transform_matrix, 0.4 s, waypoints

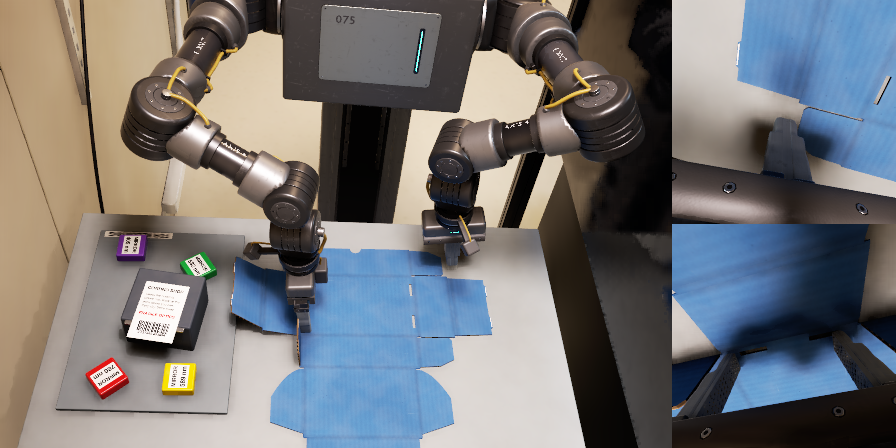R 508 -94 15, 0 10 -99, -100 -6 0, 95. L 392 175 33, -1 14 -99, 7 -99 -14, 0. Base. Camera 1313 -53 1191, -65 0 -76, -6 100 5
right matrix: 0.062 -0.998 -0.002 0.508 -0.993 -0.062 0.104 -0.094 -0.104 -0.004 -0.995 0.015; gripper: 0.095
left matrix: 0.998 0.070 -0.009 0.392 0.070 -0.988 0.140 0.175 0.001 -0.140 -0.990 0.033; gripper: 0.000
base: 0.000 0.000 0.000

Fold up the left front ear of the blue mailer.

right matrix: 0.063 -0.998 -0.007 0.508 -0.992 -0.063 0.108 -0.093 -0.109 0.000 -0.994 0.008; gripper: 0.096
left matrix: 0.997 0.073 -0.010 0.392 0.074 -0.987 0.140 0.171 0.000 -0.141 -0.990 0.011
